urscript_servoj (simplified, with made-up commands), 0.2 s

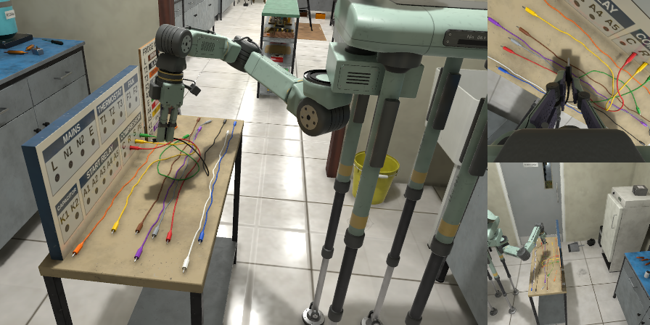R joints 49 102 -68 116 106 -96 37, 651 99 958, 13 10 -99, 56 -83 0, 10. Torso joints 595. Base. Camera 364 1019 1410, 6 -87 -49, -99 -10 4
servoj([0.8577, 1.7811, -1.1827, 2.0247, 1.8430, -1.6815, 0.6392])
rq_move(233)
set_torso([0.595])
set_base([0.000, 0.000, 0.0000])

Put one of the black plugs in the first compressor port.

servoj([0.9396, 1.7411, -1.2613, 2.0334, 1.7448, -1.6437, 0.7704])
rq_move(254)
